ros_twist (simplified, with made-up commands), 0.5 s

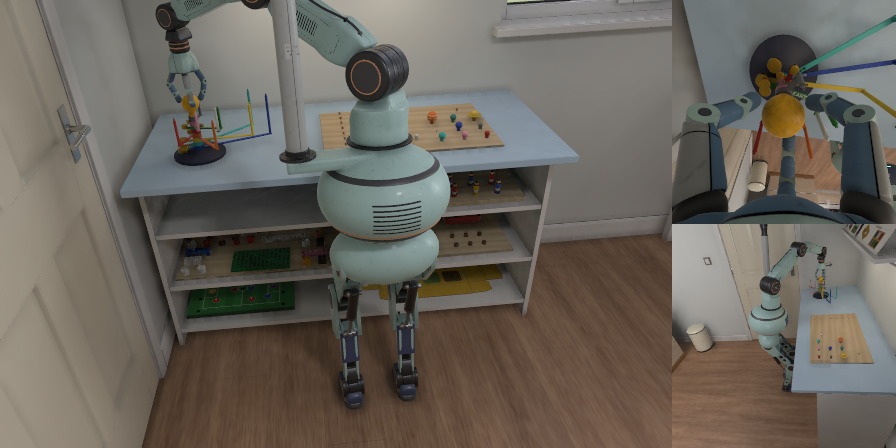R 410 512 970, 0 0 -100, -40 -92 0, 59, tips 0 -38 146, 30 19 146, -30 25 146. Base. Camera -1275 254 1536, 84 -9 -54, -14 -99 -5

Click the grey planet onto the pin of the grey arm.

twist: {linear: {x: -0.001, y: -0.014, z: 0.062}, angular: {x: 0.00, y: 0.00, z: 0.00}}
gripper: {position: 0.042}
thumb: {thumb_x: 0.000, thumb_y: 0.022, thumb_z: 0.000}
index: {index_x: -0.019, index_y: -0.012, index_z: 0.000}
middle: {middle_x: 0.021, middle_y: -0.014, middle_z: 0.000}
cmd_vel: {linear: {x: 0.000, y: 0.000}, angular: {z: 0.000}}
